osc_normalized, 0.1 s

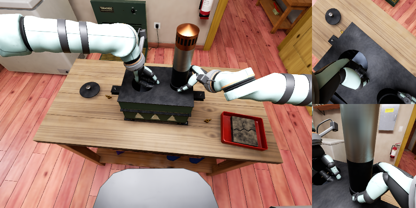R 455 -89 200, 7 67 -74, 100 -10 1, 52, tips 11 8 105, 18 73 105, 5 72 105. L 463 -10 186, -9 -83 -55, -6 -55 83, 0, tips 13 -39 102, 22 -49 107, 5 -48 106. Base. Camera 120 -2 602, 52 0 -85, -1 -100 0

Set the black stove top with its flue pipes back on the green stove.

[0.000, -0.004, -0.016, 0.000, 0.000, 0.000, 0.10, 0.000, 0.000, 0.000, 0.000, 0.000, 0.000, 0.000, 0.000, 0.000, 0.000, 0.001, -0.016, 0.000, 0.000, 0.000, 1.00, 0.000, 0.000, 0.000, 0.000, 0.000, 0.000, 0.000, 0.000, 0.000, 0.000, 0.000, 0.000]
